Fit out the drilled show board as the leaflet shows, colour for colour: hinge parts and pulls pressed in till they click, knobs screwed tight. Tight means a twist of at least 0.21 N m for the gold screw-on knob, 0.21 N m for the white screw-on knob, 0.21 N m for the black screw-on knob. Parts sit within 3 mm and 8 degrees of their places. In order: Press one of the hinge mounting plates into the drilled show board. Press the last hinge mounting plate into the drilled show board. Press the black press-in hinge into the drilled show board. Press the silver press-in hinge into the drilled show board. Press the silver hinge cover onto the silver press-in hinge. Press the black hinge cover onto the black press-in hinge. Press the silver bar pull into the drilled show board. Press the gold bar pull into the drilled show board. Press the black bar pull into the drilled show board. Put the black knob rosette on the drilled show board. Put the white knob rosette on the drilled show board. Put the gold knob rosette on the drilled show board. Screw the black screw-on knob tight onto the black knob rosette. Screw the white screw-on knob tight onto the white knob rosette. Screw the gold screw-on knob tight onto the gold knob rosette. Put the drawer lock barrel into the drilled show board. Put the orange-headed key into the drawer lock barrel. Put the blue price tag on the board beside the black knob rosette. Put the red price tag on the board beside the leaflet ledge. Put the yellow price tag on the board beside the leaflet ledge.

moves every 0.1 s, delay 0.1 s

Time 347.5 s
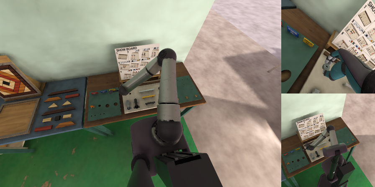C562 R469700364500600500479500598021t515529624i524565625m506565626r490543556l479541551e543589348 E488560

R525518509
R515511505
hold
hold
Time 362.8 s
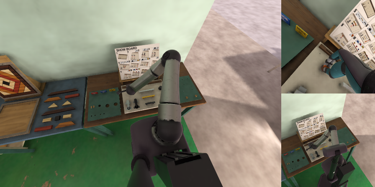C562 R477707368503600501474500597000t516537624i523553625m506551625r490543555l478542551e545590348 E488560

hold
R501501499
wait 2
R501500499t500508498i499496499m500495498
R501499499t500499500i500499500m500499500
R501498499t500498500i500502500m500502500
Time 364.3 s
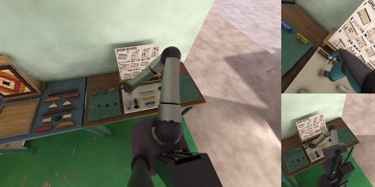C562 R469698368503600501475500597025t515527624i524567625m506567625r490541563l478540557e538584347 E488560

R434498504r500500502e450517503
R432499504499502501500r500500501l501500501e449519501
R431498504l501500501e450521499
R432499503500502501500
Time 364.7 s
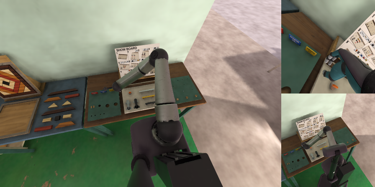C562 R448697370502600500476500597025t515527624i524567625m506567625r490540566l478540558e522590348 E488560

R432499504500502502500
R433500504l500499501
R435503504500502502500
R442510503
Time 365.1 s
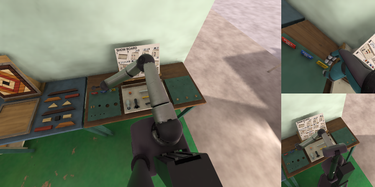C562 R426697372501600500478500598025t515527624i524567625m506567625r490540566l479539559e506597345 E488560

R452517502
R466520501
R479519501
R490513500
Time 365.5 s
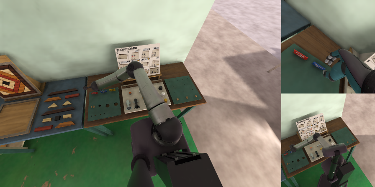C562 R411703372500600499479501598025t515527624i524567625m506567625r490540566l478539560e495606341 E488560

R496506500
hold
hold
hold
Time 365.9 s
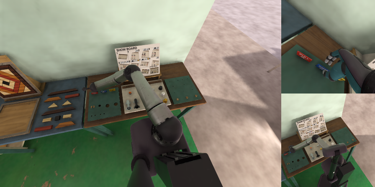C562 R408705373500600500479500598025t515527624i524567625m506567625r490540566l478539560e493608340 E488560

R501507499t500504500i500495500m500495500
R502514500
R502518500t500504500i500495500m500495500
R502518500t500504500i500495500m500495500
R501513500501499500500i500495500m500495500
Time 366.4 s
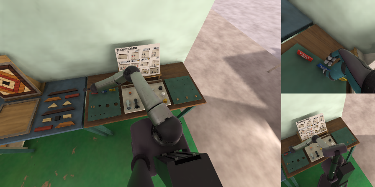C562 R409710373500600500479500598016t515531624i524562625m506562625r490540566l478539560e492611340 E488560

R501507499t500503500i500495500m500495500
Rt500504500i500494500m500494500
R501501499500500500500i500494500m500494500
R501500499t499504500i500494500m500494500
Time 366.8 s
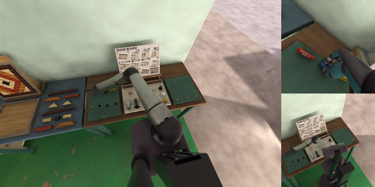C562 R409712373500600500479500598005t516535624i524555626m506555626r490540566l478539560e492612339 E488560

Rt499504500
Rt500502499i499498499m500498499
Rt501510497i498495498m500495497r500500498l500501498
Rt502517493i497492496m499492495r500500497l501500497
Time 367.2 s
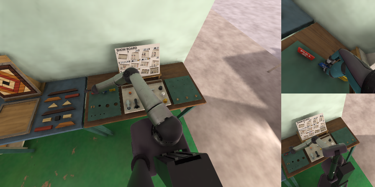C562 R408713373500600500479500598001t515536624i524552626m506552626r490540566l478539560e491612339 E488560

Rt502519493i497491496m499491495l501501497
R501497499t502519493i497490496m499490495r500500497l501501497
R502494499i498490496r500500497
R502483499l500500498e506493503
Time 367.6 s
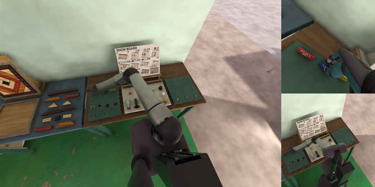C562 R409712373500600500479500598000t515538624i523551625m507551625r490540562l479540556e492612339 E488560

R502472499r500500497l500500498
R505463500
R510459501r500501497l500501498
R518460503
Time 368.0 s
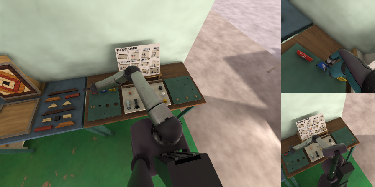C562 R409704373500600500479500598000t515538624i524551625m507551625r490540559l479540554e495606341 E488560

R527464505
R538473507m498490494r500501498l500501498
R548481509501500500500
R558489512e547478512
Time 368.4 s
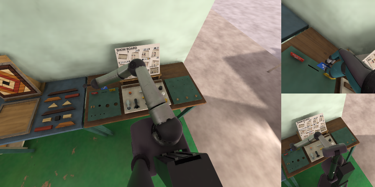C562 R418694375500600501479499598000t515538624i524551625m506551625r490541557l478541552e505596344 E488560

R566494513r499501499e552479511
R572497514e558482510
R574499514501500500500
R574499515
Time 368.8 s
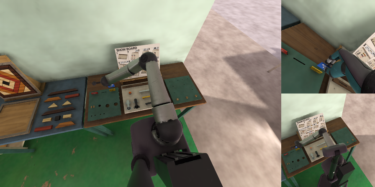C562 R438692379500600502479498598000t515538624i524551625m506551625r490542556l478542551e522590347 E488560

R574500514
R574499514e557484496
R574499514500500500500e558487494
R575499514501500501500
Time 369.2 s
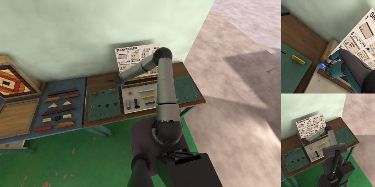C562 R461692385500600503479497598000t515538624i524551625m506551625r490542556l478542551e540584347 E488560

R575499515
R574500514e553488485
R574500514501500500500e551490483
R574500514e550492481
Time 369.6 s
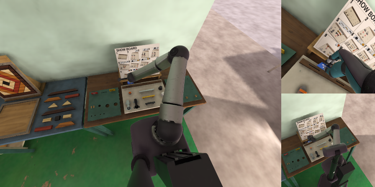C562 R484692390499600504479496598000t515538624i524551625m506551625r490542556l478542551e558580343 E488560

R574499515e548492479
R573499514501500500500
R574499514
R574499514
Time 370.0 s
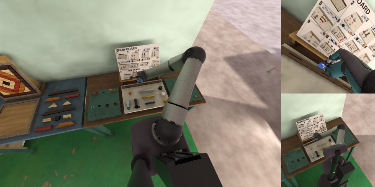C562 R507692395499600505479495598000t515538624i524551625m506551625r490542556l478542551e572578336 E488560

R574500515501501500500e537498476
R573501515
R572504514
R565511512501500500500
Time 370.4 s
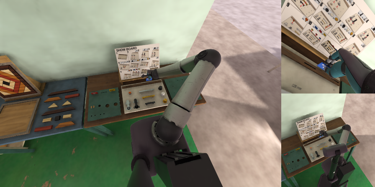C562 R531692400499600505479495598000t515538624i524551625m506551625r490542556l478542551e583576328 E488560

R555518510
R541521507
R528519505
R516513502
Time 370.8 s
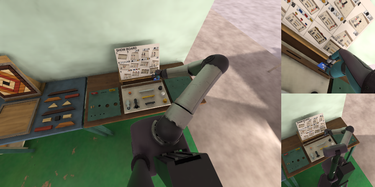C562 R548698404499600506479494598000t515538624i524551625m506551625r490542556l478542551e589582326 E488560

R508507501501500500500
hold
hold
hold
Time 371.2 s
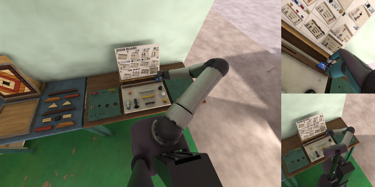C562 R551700405499600506479493598000t515538624i524551625m506551625r490542556l478542551e591584325 E488560

hold
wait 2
R498499498
Rm500491495r500501500
hold
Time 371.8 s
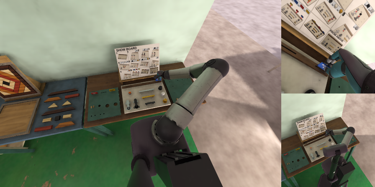C562 R550700405499600507479493598000t515538624i524551625m506551625r490542556l478542551e592584325 E488560

R499499499
hold
hold
R499501499499500499500
R499503500498500499500
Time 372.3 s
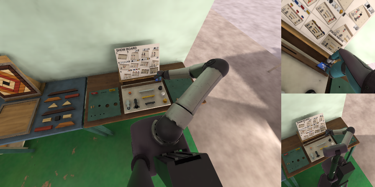C562 R550700405499600507479493598000t516538624i524551625m508551625r490543556l478542551e591584326 E488560

R499503500498500499500
R500503500
R500502499t502519492i497491496m497490495
R500503499
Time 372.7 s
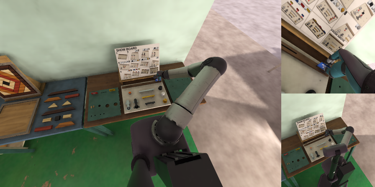C562 R550701405500600505479495598000t516538624i524551625m508551625r490543556l478542551e589584327 E488560

R500504499
R500504499
hold
hold
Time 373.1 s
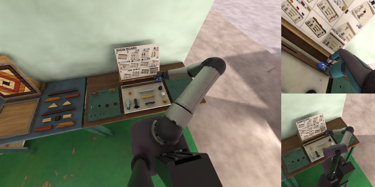C562 R550703405500600505479496598000t515539624i523552625m505551625r490543556l478542551e589585328 E488560

hold
R500496499
R500491498
R499490498
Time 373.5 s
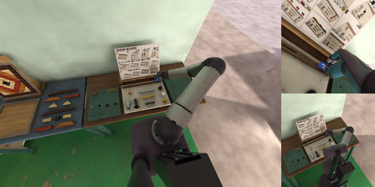C562 R550702405500600504479496598000t515538624i523552625m505551625r490543556l478542551e589584328 E488560

hold
hold
hold
hold
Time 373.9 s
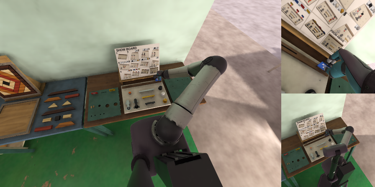C562 R550700405500600504479496598000t515538624i523552625m505551625r490543556l478542551e588582327 E488560

R500500500499496501500
R501501501498494503500
R501502501498493503500
R501503500499494503500
R500504500
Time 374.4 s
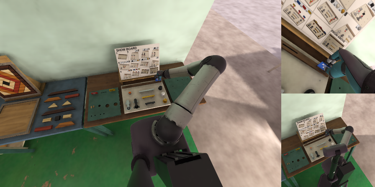C562 R550701405497600503474497596000t515538624i523552625m505551625r490543556l478542551e587582328 E488560

R500504499
R499504499
R500503499
R500502499
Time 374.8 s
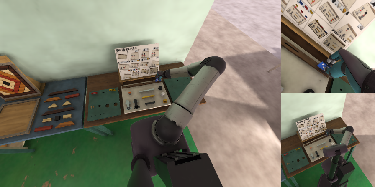C562 R550702405496600502471497596000t515538624i523552625m505551625r490543556l478542551e588584328 E488560

R500501499
Rt502518493i498490496m500491495
hold
hold
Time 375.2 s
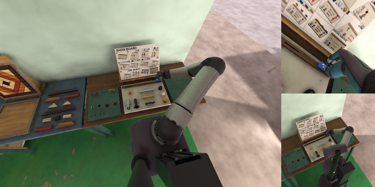C562 R550703405496600502471497596000t515538624i524552626m505551625r490543556l478542551e589584328 E488560

R500501499
R500504499
R500506499
R500506499
R499504499
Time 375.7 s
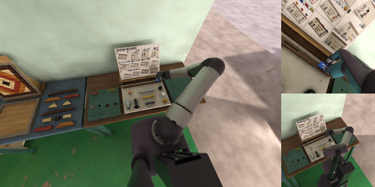C562 R550705405496600502471497596000t515538624i524552626m505551625r490543556l478542551e589586328 E488560

R499502499
hold
hold
hold
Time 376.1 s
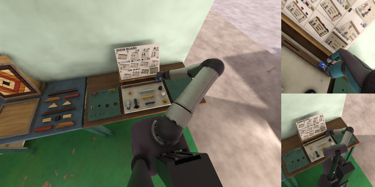C562 R550705405496600502471497596000t515538624i524552626m505551625r490543556l478542551e589587328 E488560

R500495499
R500490499
R500488499
R500489499
R499493499t501518493i497489496
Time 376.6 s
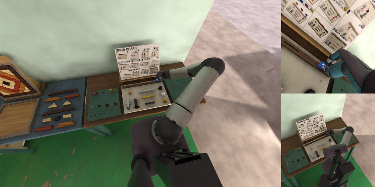C562 R550703405496600502471497596000t515538624i524552626m505551625r490543556l478542551e588584328 E488560

hold
hold
R500498499
hold
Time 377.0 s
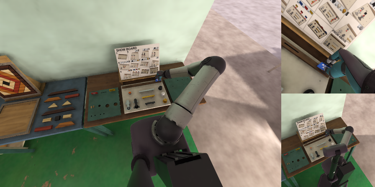C562 R550702405496600502471497596000t515538624i525550626m505551625r490543556l478542551e588583328 E488560

hold
R500498499500504500500
R500497499501508501500
R500498499
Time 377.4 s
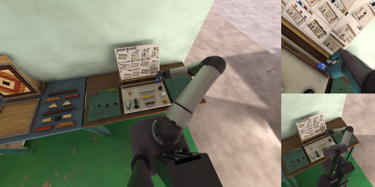C562 R550701405496600503474496597000t515538624i525550626m505551625r490543556l478542551e588583328 E488560

R500500498
R500502498500502500500
R499503499
R499503499
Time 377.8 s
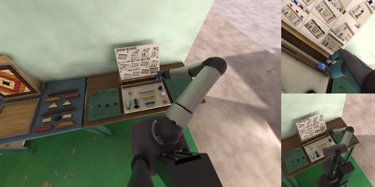C562 R550702405495600503478496598000t515538624i525550626m505551625r490543556l478542551e589584327 E488560

R500503499
R500502499
hold
hold
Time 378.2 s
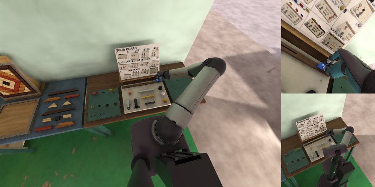C562 R550703405495600503479496598000t515538624i525550626m505551625r490543556l478542551e589585328 E488560

hold
R499502499
R499504499e506509499
R499506499e506510499
R500506499e506510499
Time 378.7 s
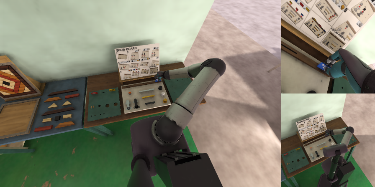C562 R550704405495600503478496598000t515538624i525550626m505551625r490543556l478542551e591587327 E488560

Ri496490495e503506500
R500502499
R500501499
hold
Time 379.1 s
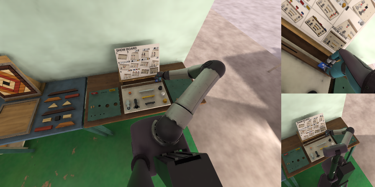C562 R550705405495600503478496598000t515538624i524551625m505551625r490543556l478542551e591588327 E488560

hold
R500495499501500500500
R500490499
R500488499
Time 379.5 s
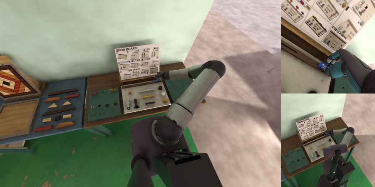C562 R550704405495600504479495598000t515538624i524551625m505551625r490543556l478542551e592588327 E488560

R500488499
hold
hold
hold
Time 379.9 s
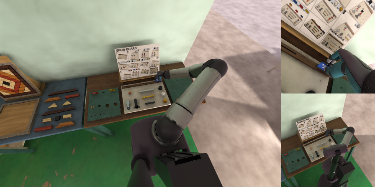C562 R550702405495600504478495598000t515538624i524551625m505551625r490543556l478542551e591585326 E488560

hold
R499501500499499500500
R499502501499498500500
R499503501
hold
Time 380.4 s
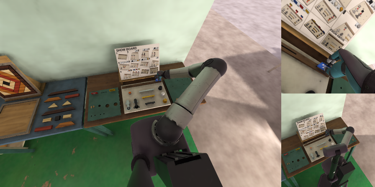C562 R550702406495600503477496597000t515538624i524551625m505551625r490543556l478542551e589585327 E488560

R500503499
R500504499
R500505499
R500505499
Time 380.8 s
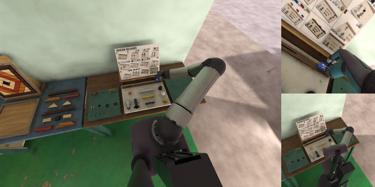C562 R550703406495600503477496597000t515538624i524551625m505551625r490543556l478542551e589585328 E488560

hold
R501505498
hold
Rt502518493i496488495
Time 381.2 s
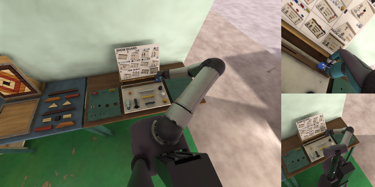C562 R550703407495600503477496597000t515538624i524551625m505551625r490543556l478542551e589586328 E488560

R500505498
hold
R500504498
R500499498
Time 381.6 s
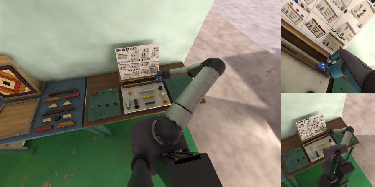C562 R550703407495600503477496597000t515538624i524551625m505551625r490543556l478542551e589586328 E488560

R501495498
R500494498
hold
hold
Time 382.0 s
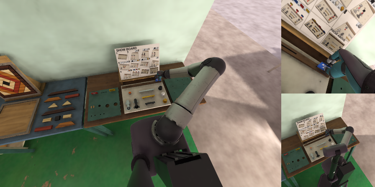C562 R550702406495600503477496597000t515538624i524551625m505551625r490543556l478542551e589584327 E488560

hold
hold
R500499499
R500500498
R499501495505501500500
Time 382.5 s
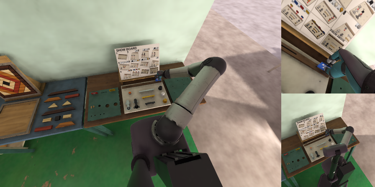C562 R550702406495600503477496597000t515538624i524551625m505551625r490543556l478542551e589584327 E488560

R499500493511502500500
R500499494511503500500
R501498497508502500500
hold
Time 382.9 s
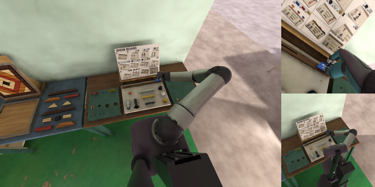C562 R550702405495599512479487597000t515538624i524551625m505551625r490543556l478542551e600594320 E488560

hold
hold
hold
R500500499501500500500
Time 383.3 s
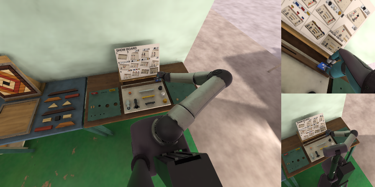C562 R550702405496599514479486597000t515538624i524551625m505551625r490543556l478542551e601596320 E488560

R500501499
hold
R500501498
R500501498
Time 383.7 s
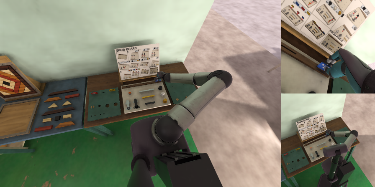C562 R550702405496599514479485597000t515538624i524551625m505551625r490543556l478542551e602597319 E488560

R500502499
hold
hold
hold
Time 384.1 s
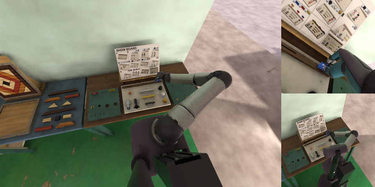C562 R550703405496599514479485597000t515538624i524551625m505551625r490543556l478542551e602598319 E488560

hold
R499501498
R499502498
R499503499
R500503499
R500504499
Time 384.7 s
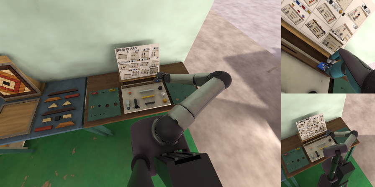C562 R550704405496599514479485597000t515538624i524551625m505551625r490543556l478542551e602599319 E488560

R500504499
R500504499
R500503499
hold
